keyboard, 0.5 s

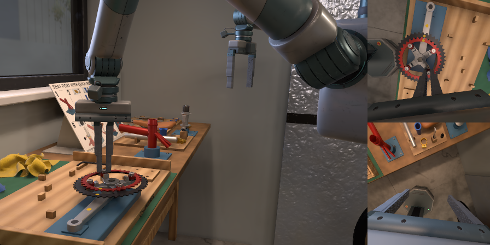R 225 70 1250, 0 100 0, 68 0 73, 128. L -190 261 760, -1 100 0, -99 -1 -16, 10. Camera 1158, 1 18 98, 100 -4 0

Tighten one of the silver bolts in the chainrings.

L> e29 x10
